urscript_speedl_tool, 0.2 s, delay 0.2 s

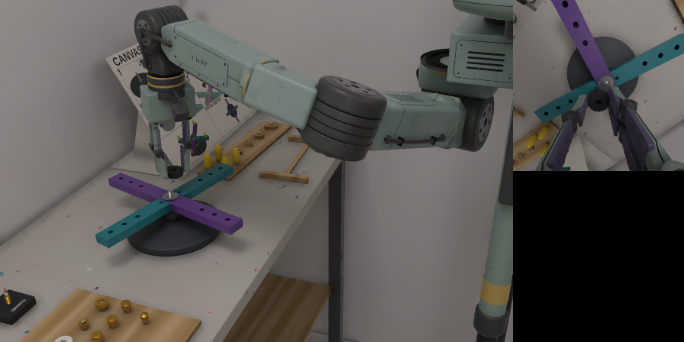R -178 465 968, -5 100 1, -91 -4 -40, 32. Camera 595, -2 45 89, 100 5 0

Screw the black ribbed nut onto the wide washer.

speedl(in_tool([0.004, 0.007, 0.016, 0.01, 0.01, -0.08]), a=5)
rq_move(207)
